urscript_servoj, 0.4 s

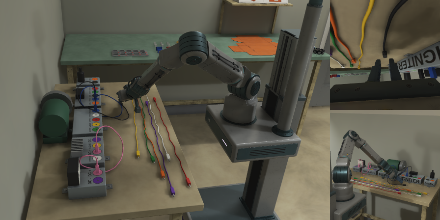R joints -30 53 -53 117 -65 8 -45, 554 -246 841, 25 -73 -64, 95 32 0, 19. Torso joints 460. Base. Camera 715 1209 1580, -22 -85 -48, -97 22 5
servoj([-0.5222, 0.9305, -0.9169, 2.0420, -1.1394, 0.1334, -0.7922])
rq_move(211)
set_torso([0.460])
set_base([0.000, 0.000, 0.0000])

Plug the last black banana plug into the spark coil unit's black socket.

servoj([-0.5000, 1.0308, -0.9465, 2.0025, -1.1374, 0.0563, -0.7487])
set_base([0.000, 0.000, -0.0003])
